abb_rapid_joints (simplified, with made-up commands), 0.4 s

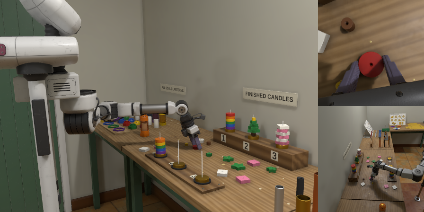R joints -69 85 90 90 104 70 -23, 833 224 17, 37 0 -93, 1 -100 0, 47. Torso joints 578. Base. Camera 161 -1128 483, 32 93 -17, 94 -33 -3
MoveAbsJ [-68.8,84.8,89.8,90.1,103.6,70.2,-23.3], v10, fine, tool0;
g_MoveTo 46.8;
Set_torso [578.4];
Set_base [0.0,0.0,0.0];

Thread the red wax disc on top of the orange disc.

MoveAbsJ [-70.1,86.5,86.8,92.8,102.0,73.5,-24.0], v100, fine, tool0;
g_MoveTo 40.5;
